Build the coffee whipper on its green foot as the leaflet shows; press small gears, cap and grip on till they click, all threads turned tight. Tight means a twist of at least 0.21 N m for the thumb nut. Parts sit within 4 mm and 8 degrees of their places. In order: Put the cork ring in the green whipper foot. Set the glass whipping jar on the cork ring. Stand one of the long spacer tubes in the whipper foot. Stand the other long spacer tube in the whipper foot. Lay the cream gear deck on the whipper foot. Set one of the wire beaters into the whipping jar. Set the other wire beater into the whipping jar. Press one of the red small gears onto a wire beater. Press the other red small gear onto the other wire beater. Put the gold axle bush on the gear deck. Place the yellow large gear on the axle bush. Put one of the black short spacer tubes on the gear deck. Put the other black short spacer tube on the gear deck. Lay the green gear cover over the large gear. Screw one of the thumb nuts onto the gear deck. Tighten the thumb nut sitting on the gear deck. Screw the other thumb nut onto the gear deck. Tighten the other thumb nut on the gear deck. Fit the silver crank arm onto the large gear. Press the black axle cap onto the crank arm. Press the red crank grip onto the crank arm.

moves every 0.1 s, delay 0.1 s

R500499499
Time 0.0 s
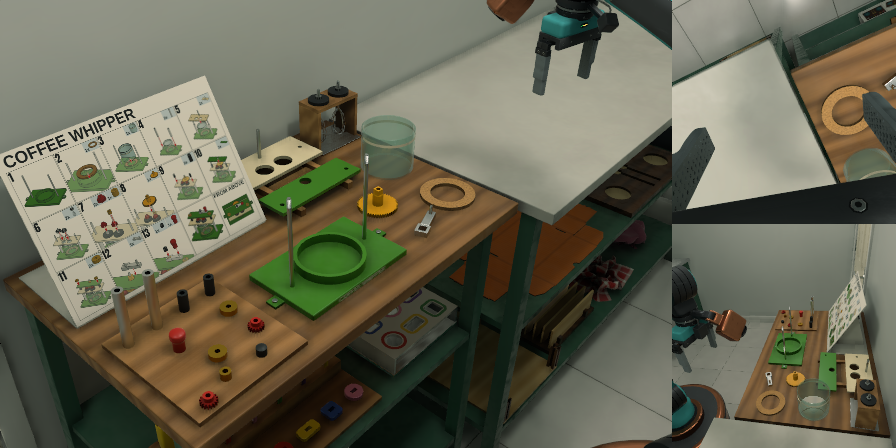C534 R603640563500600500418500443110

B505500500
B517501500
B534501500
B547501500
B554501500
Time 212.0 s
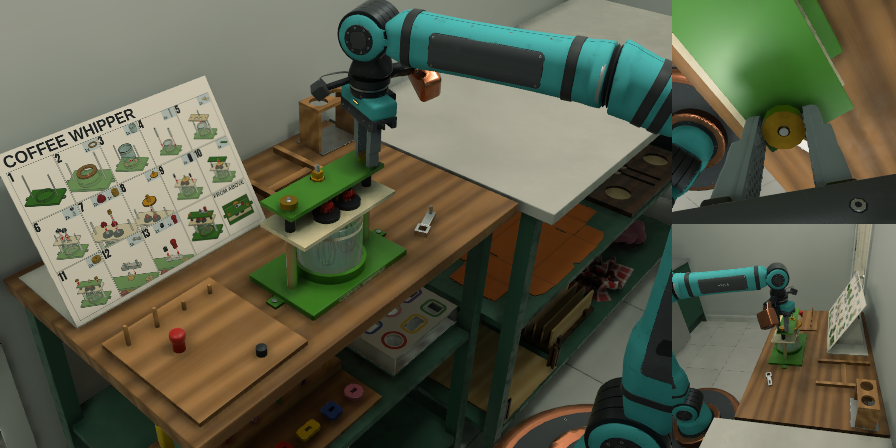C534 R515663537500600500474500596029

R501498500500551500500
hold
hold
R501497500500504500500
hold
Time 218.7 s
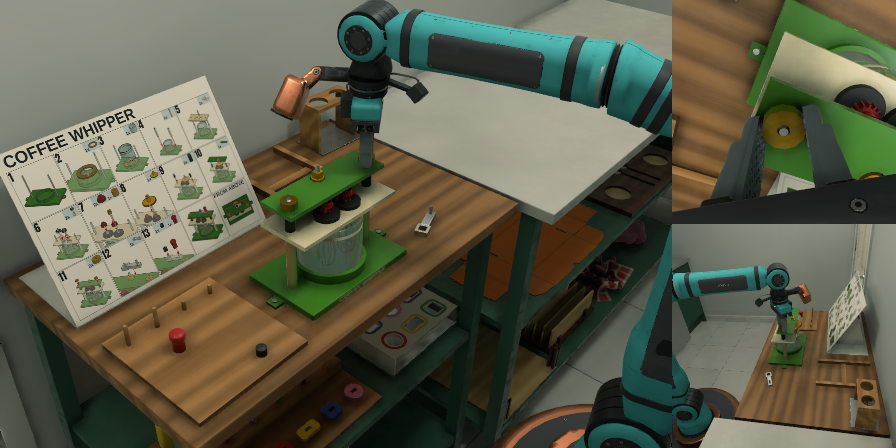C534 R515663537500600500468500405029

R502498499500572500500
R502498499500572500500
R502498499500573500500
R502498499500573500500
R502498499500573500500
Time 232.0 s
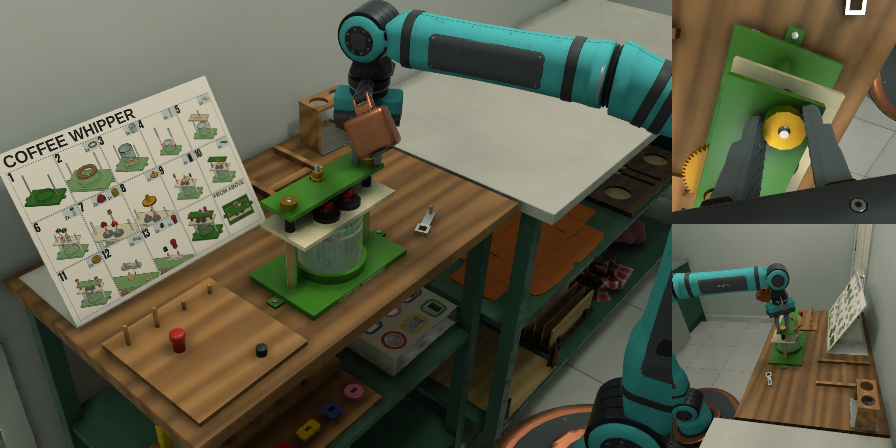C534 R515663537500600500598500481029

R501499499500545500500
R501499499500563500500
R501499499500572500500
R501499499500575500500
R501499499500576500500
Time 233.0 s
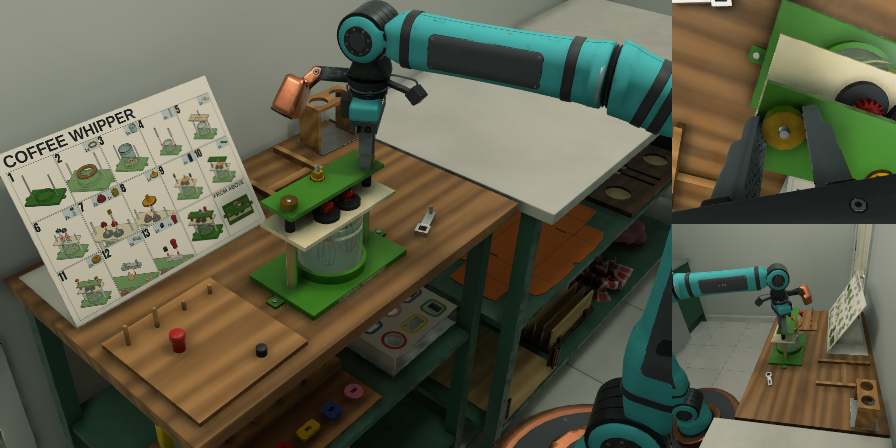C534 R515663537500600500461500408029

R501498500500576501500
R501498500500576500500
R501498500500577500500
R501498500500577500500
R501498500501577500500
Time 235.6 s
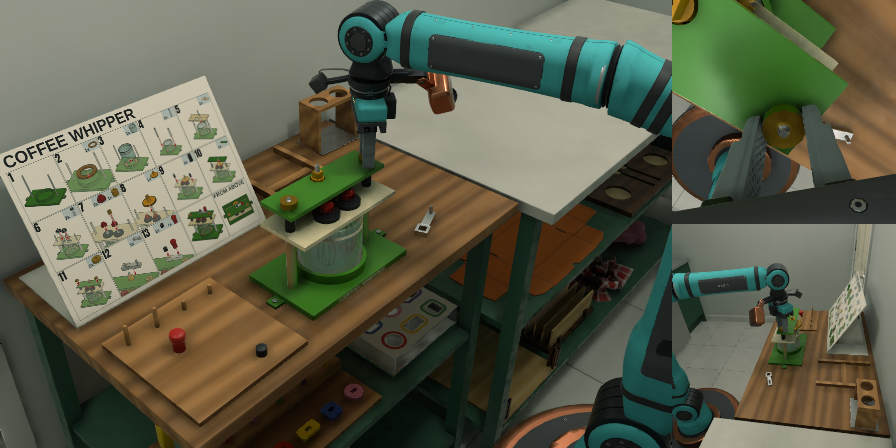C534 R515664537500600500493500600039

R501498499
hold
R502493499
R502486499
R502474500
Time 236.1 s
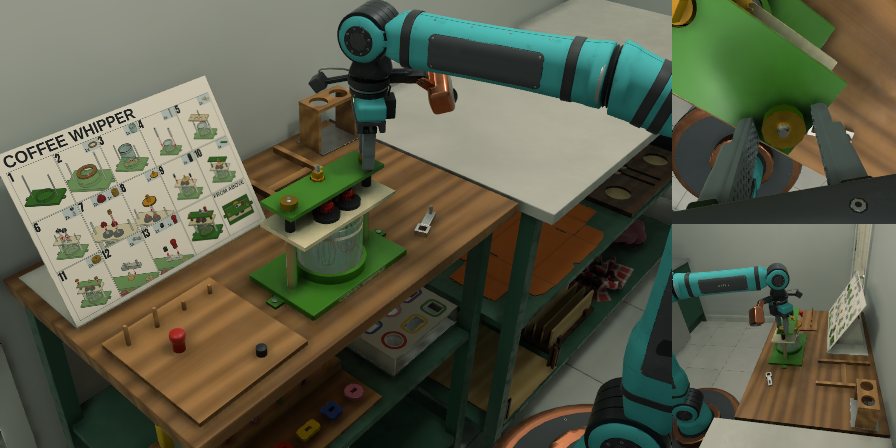C534 R515663537500600500494500600040

R503465500500498500494
R506464503500494500500
R512472506500489500500
R520493511500482500500
R527513515500475500500
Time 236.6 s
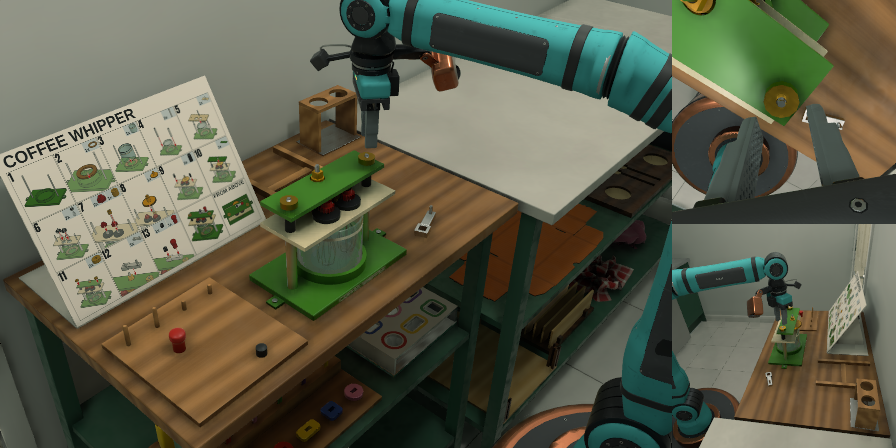C534 R517652538500600500487500599034

R532533518500470500500
R535545520500467500500
R536552521500467500500
R537555521501466500500
R536556520501466500500
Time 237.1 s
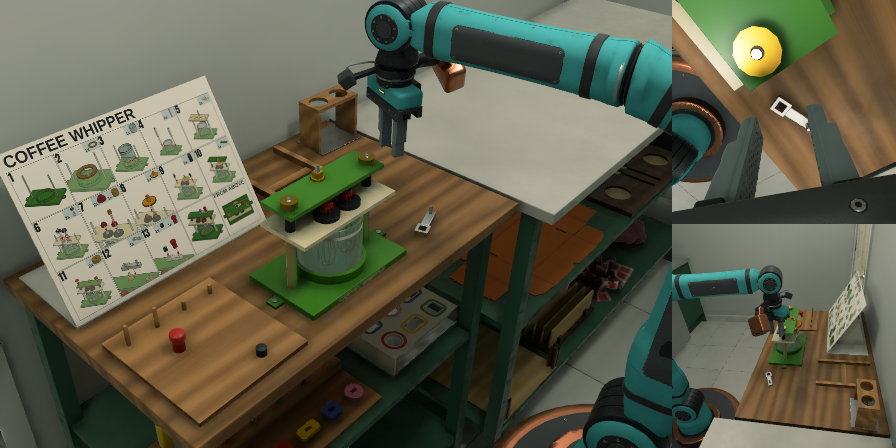C534 R529666545500600499449501586034

R536556520501466500500
R535555519501467500500
R534554519501469500500
R530549516501473500500
R525542513501478500500
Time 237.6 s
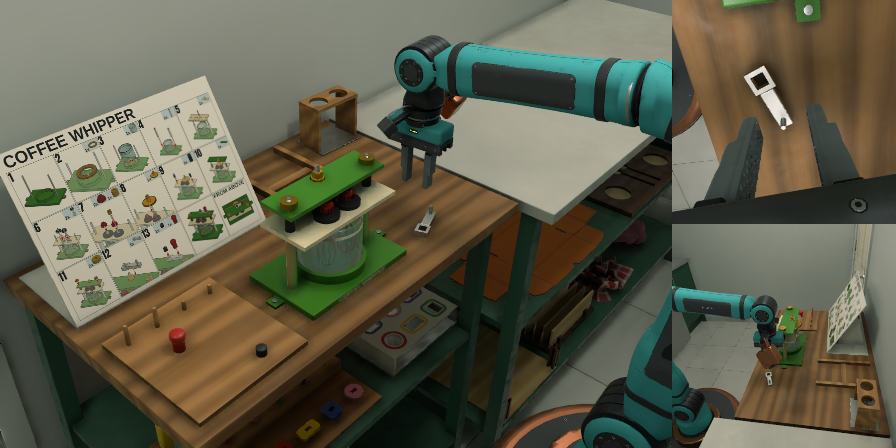C534 R542688553500600499417500555034

R517532509501484500500
R510522505
R506512502
R503505501500498500500
hold
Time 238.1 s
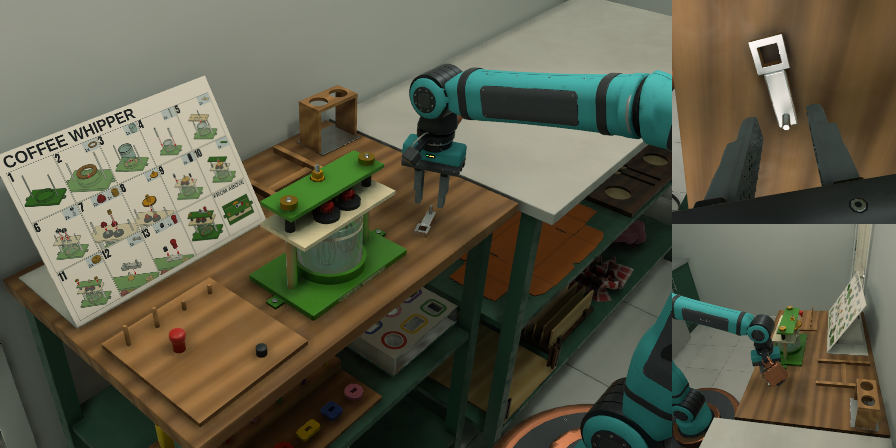C534 R548699556500600500408500540034

hold
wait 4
R500499498
hold
hold
R500499499
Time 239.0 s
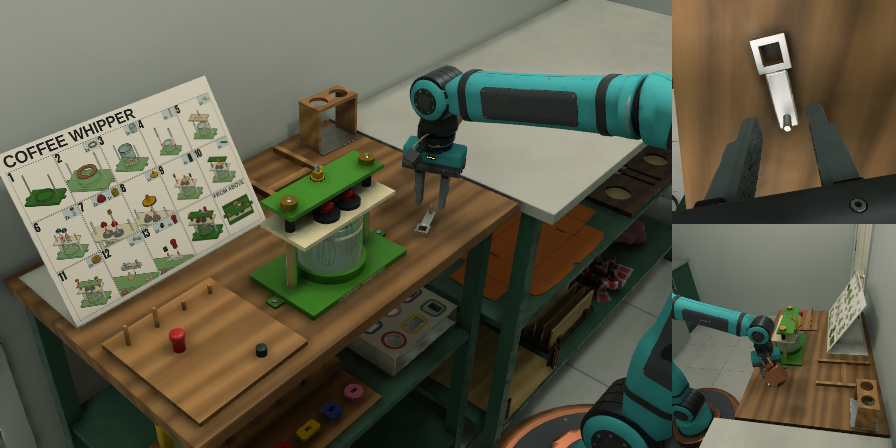C534 R548699555500600500408500539034

hold
hold
R501506500
R501513500
R501520500
R500523500
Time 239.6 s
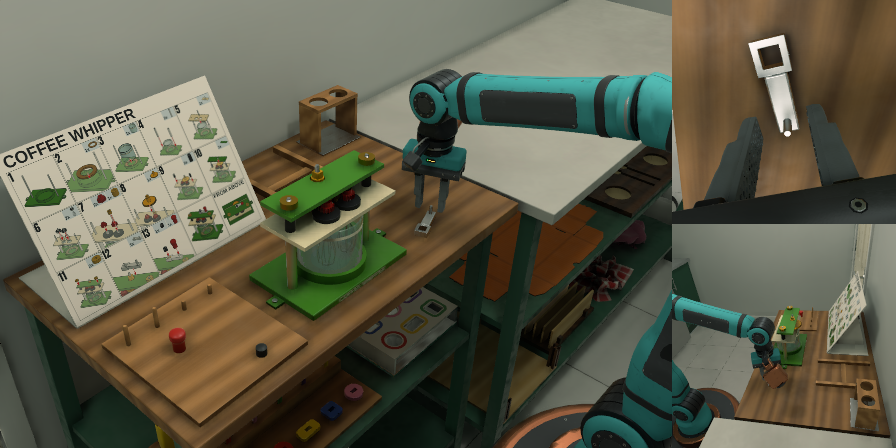C534 R548702556500600500408500539034

R500519500
R501514500
hold
hold
hold
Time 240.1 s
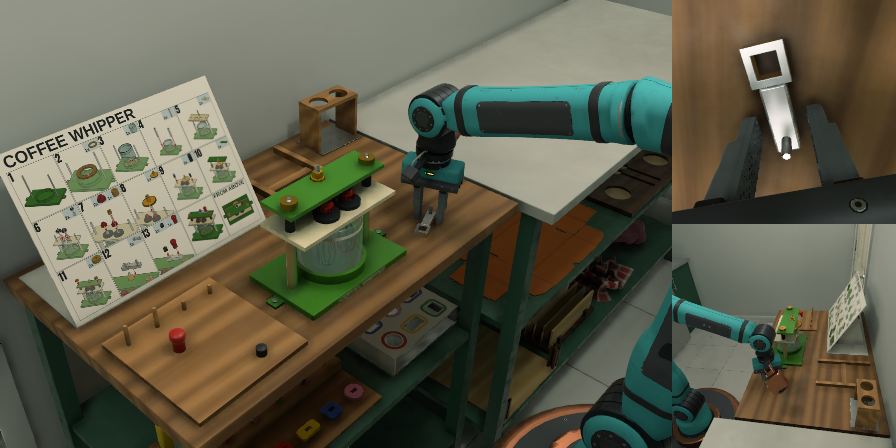C534 R548708556500600500408500539034

R500499499500500500475
hold
hold
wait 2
R500493499
R499485498501501500500
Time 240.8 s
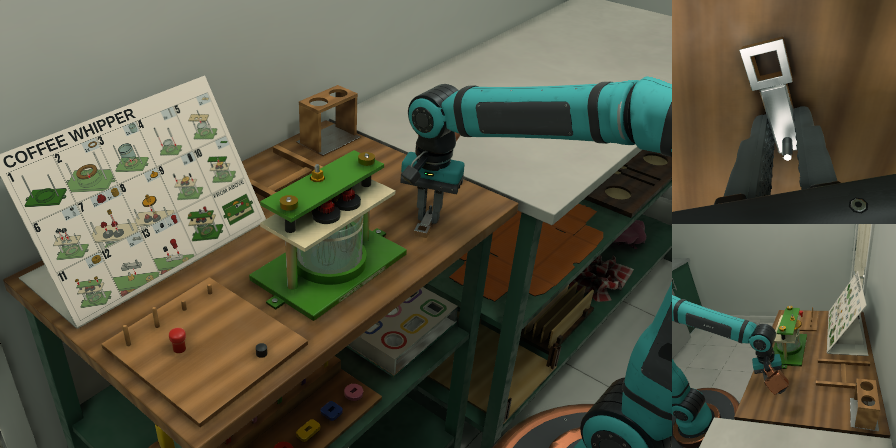C534 R548708556500600500408500539017

R496471497
R493457495500502501500
R489443494500503501500
R486432492500504500500
R484426490500504500500
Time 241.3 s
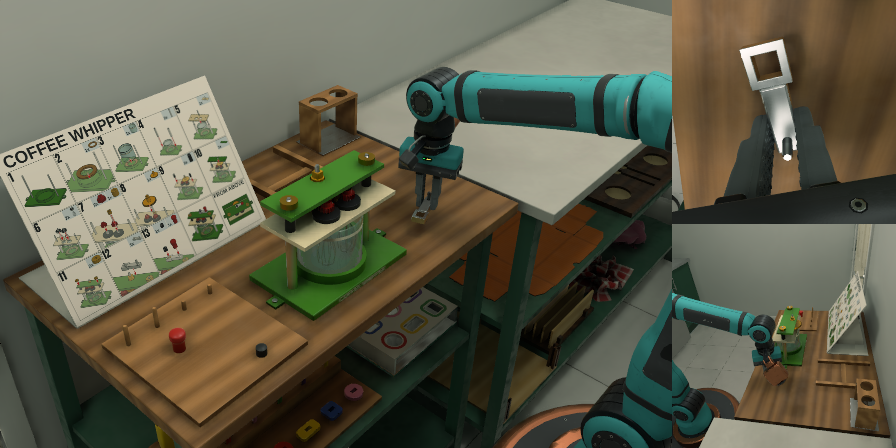C534 R545692554500600500409500542017

R482424489500504500500
R481425489499504500500
R479427488499504500500
R473435485499506500500
R466446481499508500500
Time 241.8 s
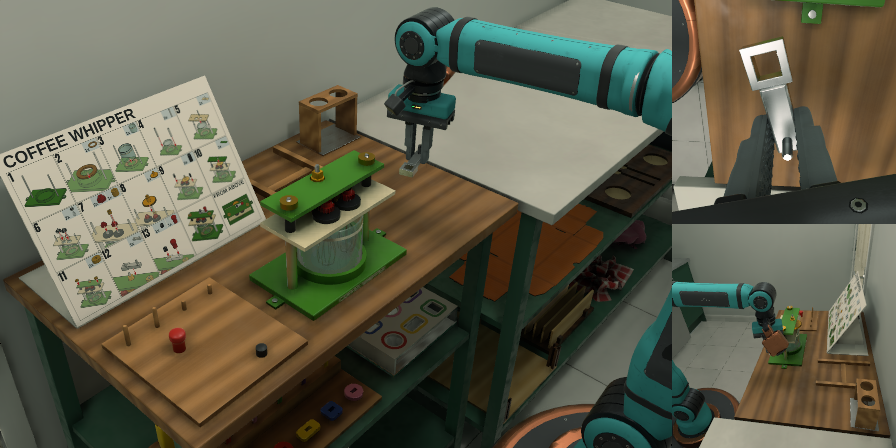C534 R538666551500600500411500546017

R454461475500510500500
R445474470500512500500
R438485466500513500500
R437491465499514500500
R442496468499513501500
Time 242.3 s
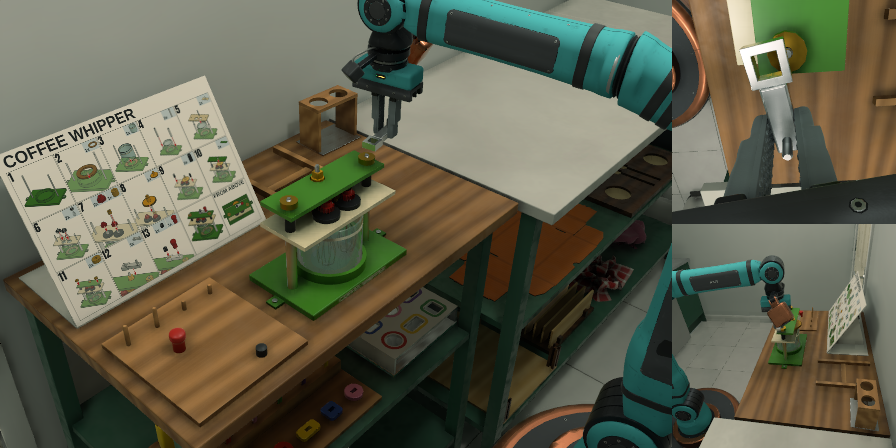C534 R518653541501600501419500559017

R451500473499511501500
R465503481499508501500
R478505487
R489504494
hold
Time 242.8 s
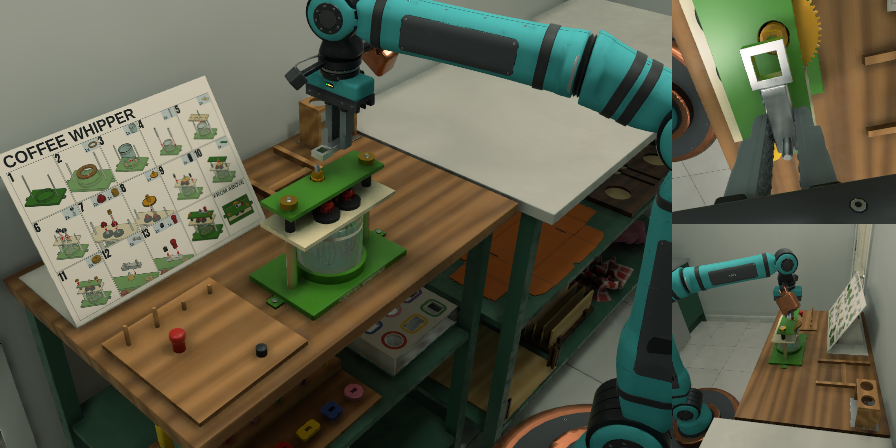C534 R502654533500600500427500568017

hold
hold
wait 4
R503498500
hold
hold
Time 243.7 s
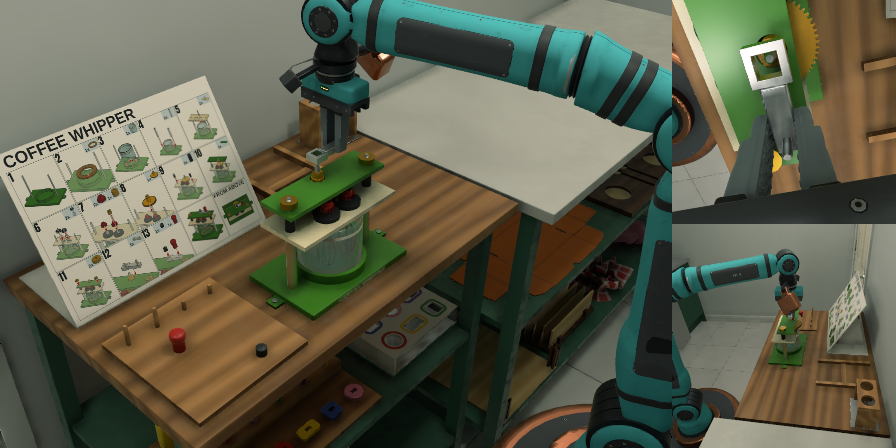C534 R501654532500600500427500568017

hold
hold
R501501499503501500500
R501503499505501500500
R502506498509500501500
R502508498511500501500
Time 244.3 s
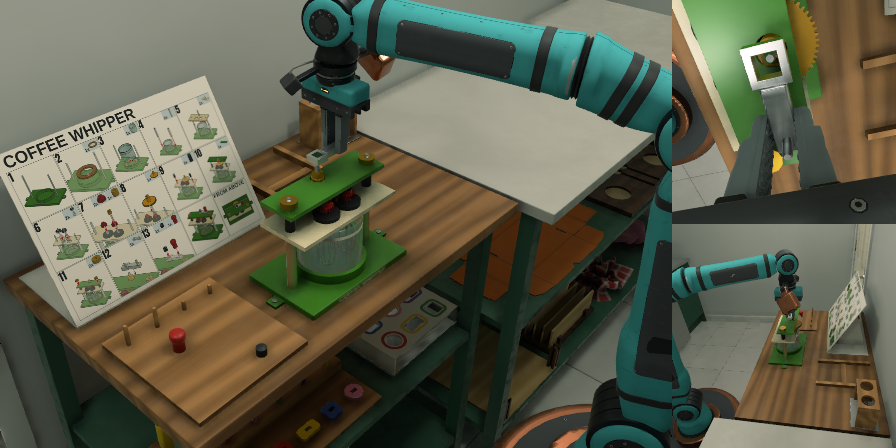C534 R501655532500600504428497569017

R502508498510500501500
R502508498508500501500
R501506500
R502505501
R501502502
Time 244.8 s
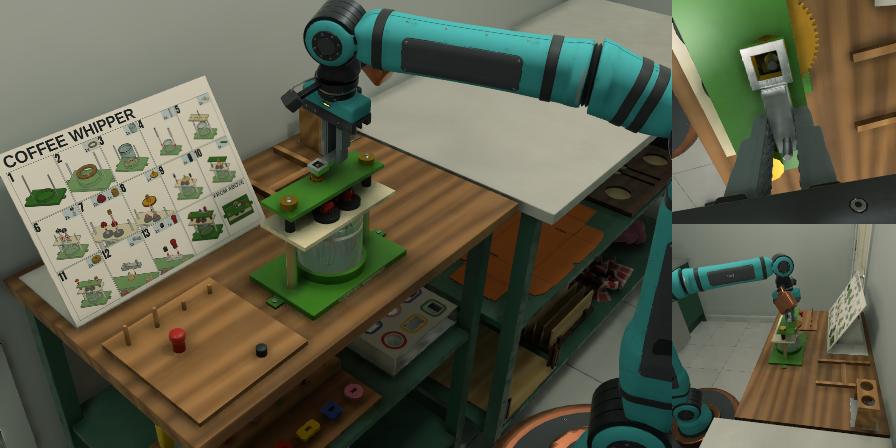C534 R501658532499599514428490568017

R501501503
R501500503
hold
R502501502499500499500
R502502501497500499500
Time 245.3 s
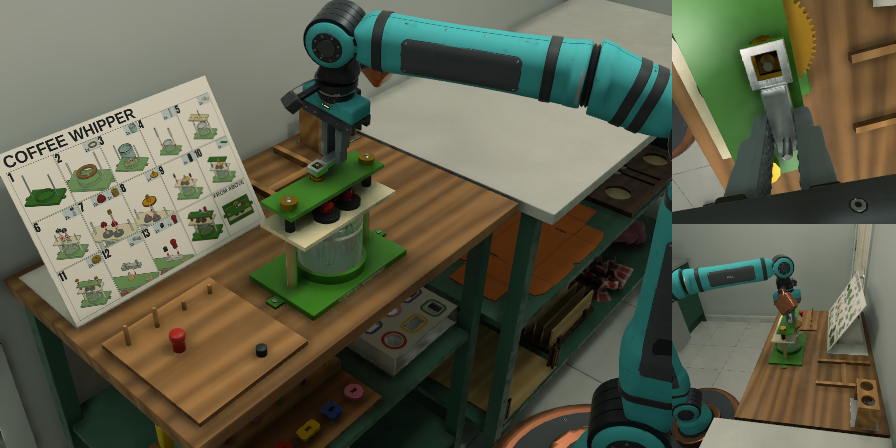C534 R501659533499599513427490568017

R502504500494500499500
R502505500491500499500
R502505500490500500500
R502504499491500500500
hold
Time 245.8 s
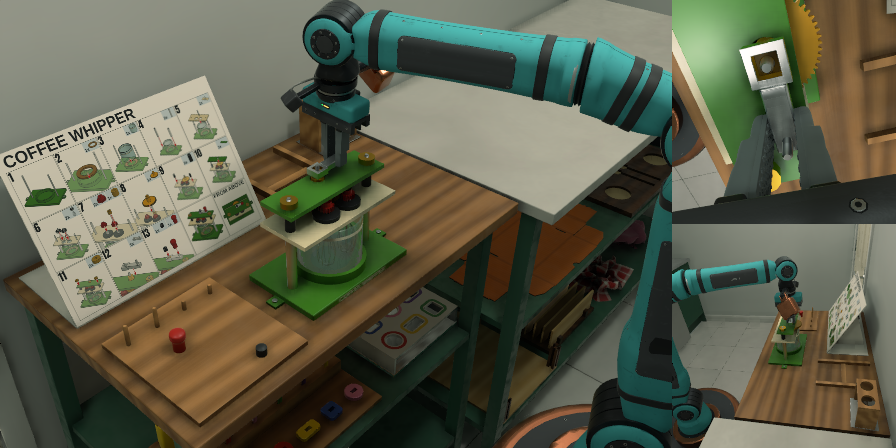C534 R501661533499600503427498569017

hold
hold
hold
R502499500
R502501500
R502502500
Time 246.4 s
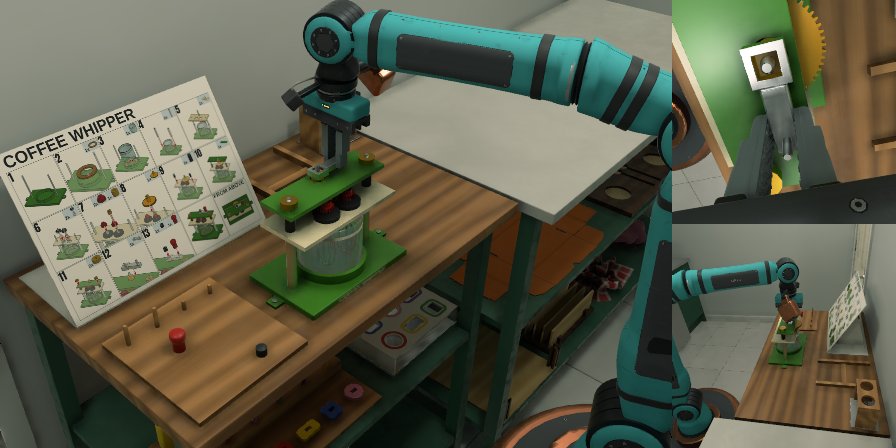C534 R501662533500600500427499569017

R501503500500500500513
R501502500
hold
hold
hold
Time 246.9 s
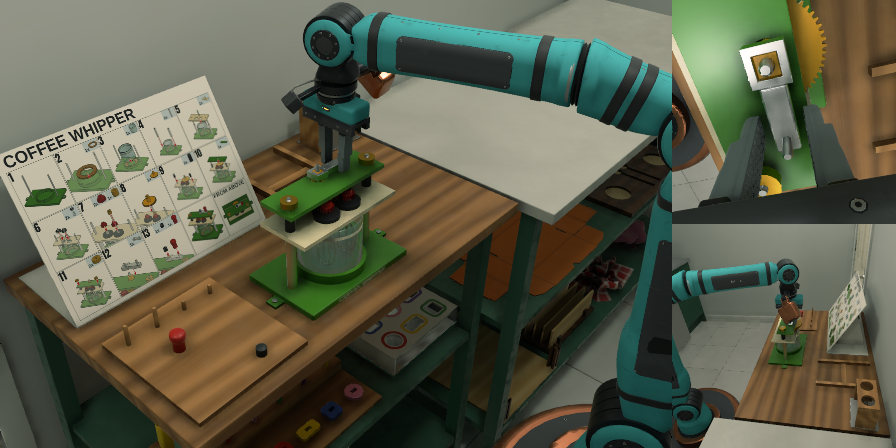C534 R501663533500600500427499569030

R502493500
R502486500
R502472499
R501461498500500500504
R499454494500496500500
R496455488500491500500
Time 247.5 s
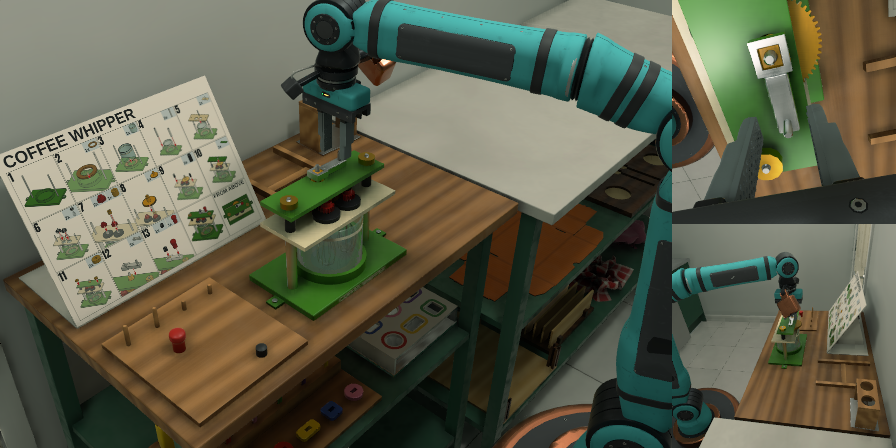C534 R501653532500600501427499568034

R492467476500482500500
R487482464500473500500
R482500452499465500500
R479512444499459500500
R477520439499455500500
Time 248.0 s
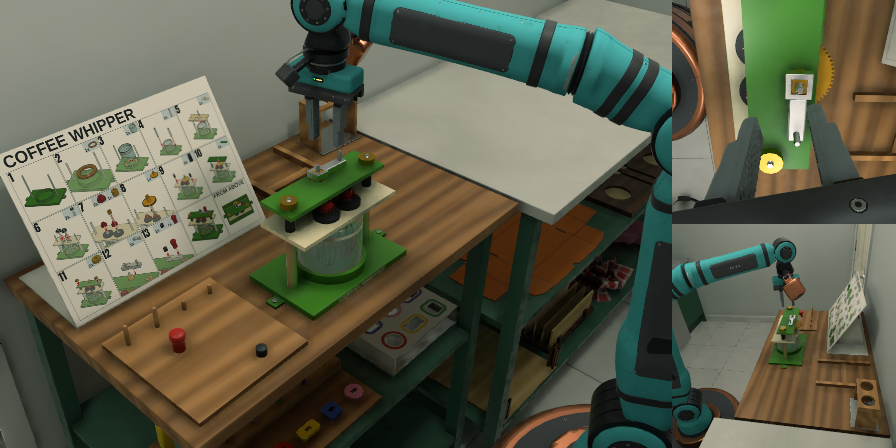C534 R496647519500600500408500539034

R477522437500454500500
R477524437500454500500
R477527438500454501500
R478532441499456501500
R479536444499459501500
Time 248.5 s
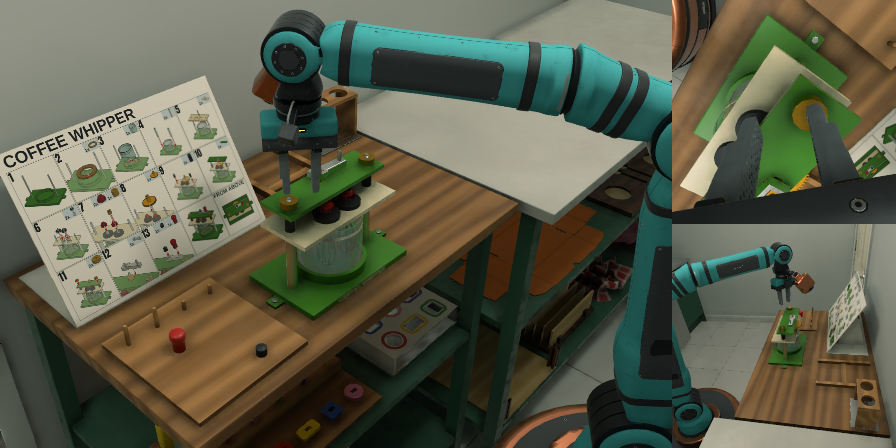C534 R486657495500600501402501478034

R481543449499462500500
R482549453499465500500
R484553456499467501500
R484555457499469501500
R485555458499470501500
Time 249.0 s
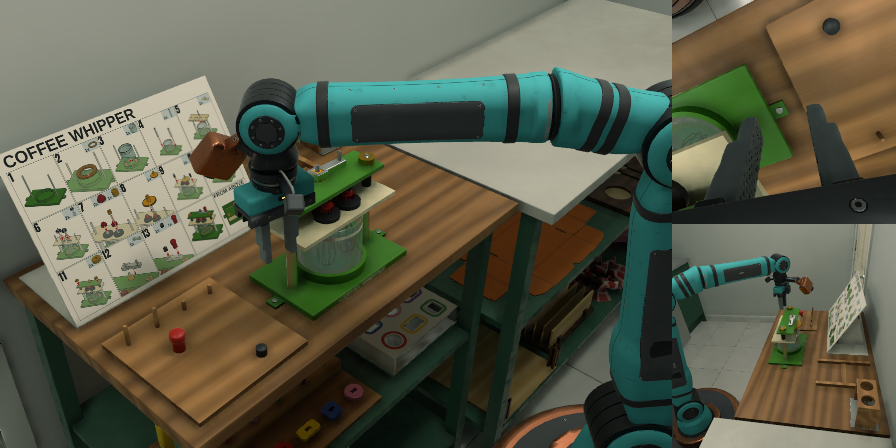C534 R478676477500600500424501435034

R486555460500471501500
R487550465500475501500
R490543471500479501500
R494532481499486500500
R497523488499491500500
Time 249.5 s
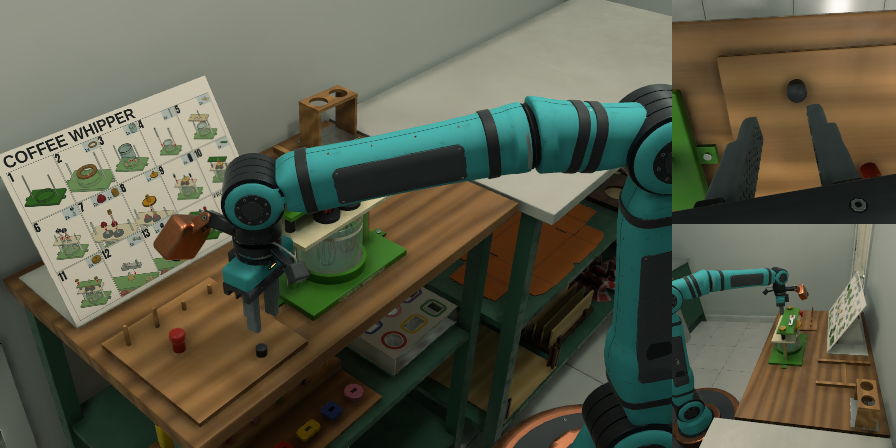C534 R472695464500600501449501414034

hold
hold
R501501499
hold
hold
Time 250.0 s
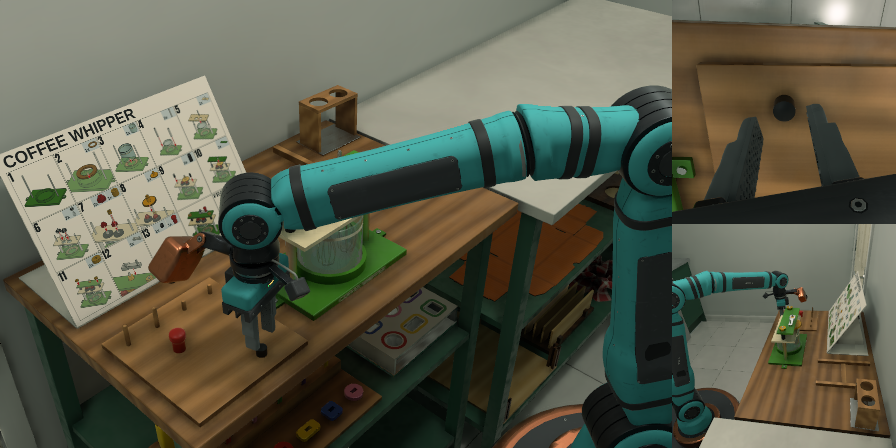C534 R472698462500600500452500412034

hold
R501503500
R501508500
R501515500
R501518500
R501515500
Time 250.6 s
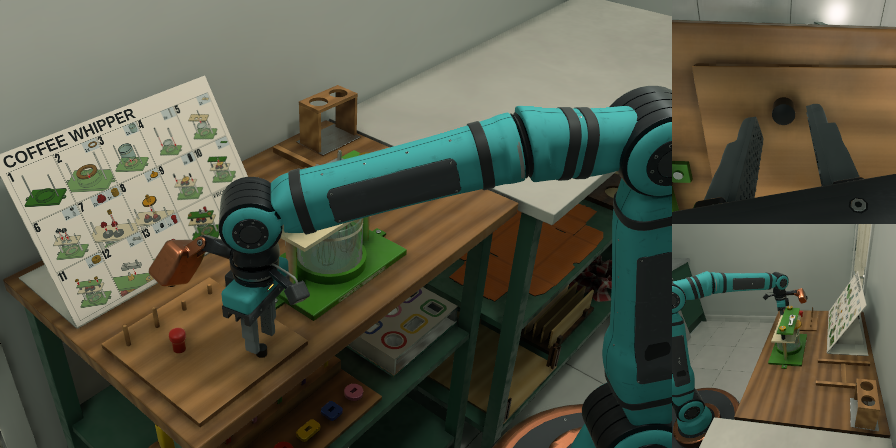C534 R472701463500600500452500412034

R501510500
hold
hold
hold
R501499499500499500475
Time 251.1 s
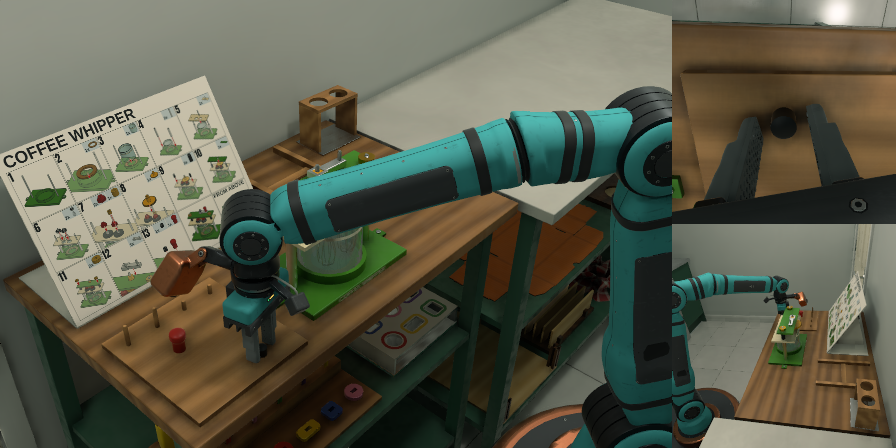C534 R472705463500600500452500412034

hold
hold
R501499500
R502498500
R502494502
R503487504
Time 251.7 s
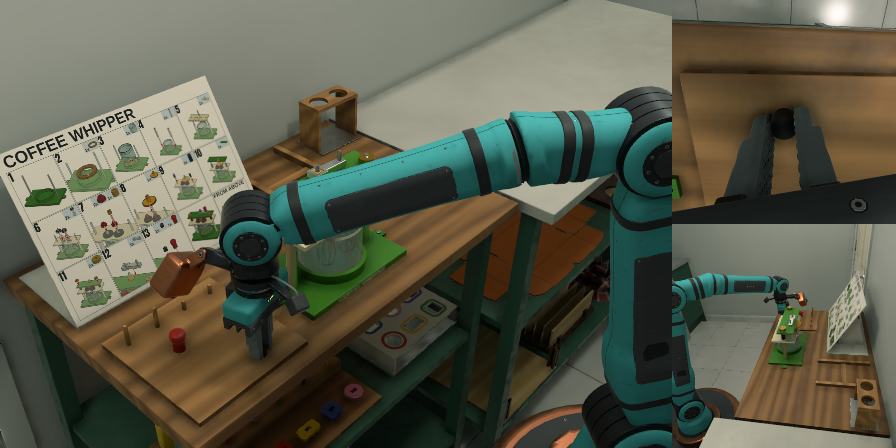C534 R472705462500600500453500412017

R504475509
R506463515
R509452522
R511444528
R512439532
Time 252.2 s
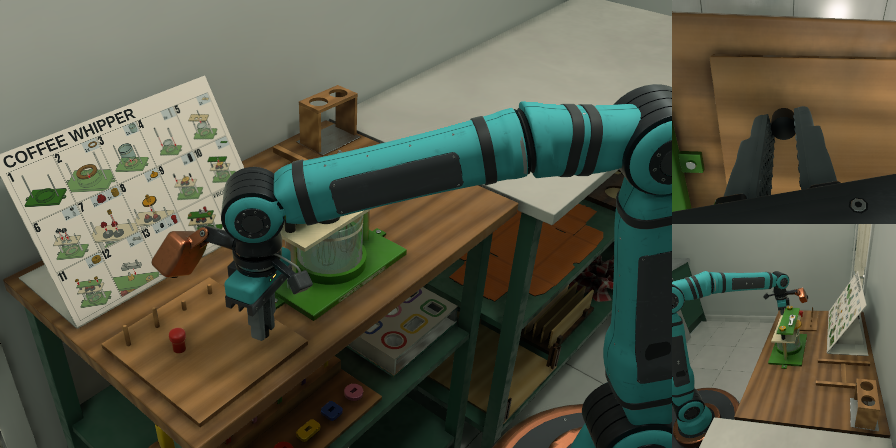C534 R473694467500600500453500412017

R513438534
R513437535
R514437535
R514440536
R515444538
